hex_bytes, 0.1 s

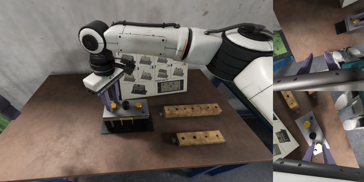R -95 352 274, 0 100 0, -52 0 -85, 34. L -357 247 165, 0 100 0, 100 0 -9, 50. Base. Camera 506, 0 71 71, 100 0 0

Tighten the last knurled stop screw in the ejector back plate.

800800800800800800E0A8008008008008008009A7800800800
